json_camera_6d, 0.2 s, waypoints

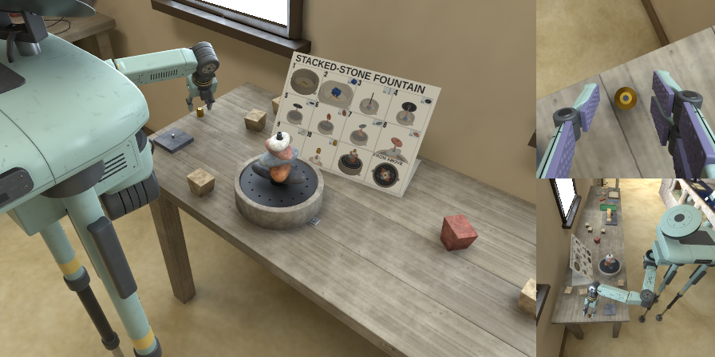R -232 -250 1402, -21 37 91, 90 -29 33, 50. Base. Camera 785, 0 -75 -66
{"arm": {"position": [-0.232, -0.250, 1.402], "rotation": [-0.385, -0.884, 0.266, 0.898, -0.292, 0.329], "gripper": 0.050}, "base": [0.000, 0.000, 0.000]}

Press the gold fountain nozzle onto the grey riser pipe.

{"arm": {"position": [-0.233, -0.241, 1.412], "rotation": [-0.385, -0.884, 0.264, 0.898, -0.294, 0.327], "gripper": 0.050}, "base": [0.000, 0.000, 0.000]}
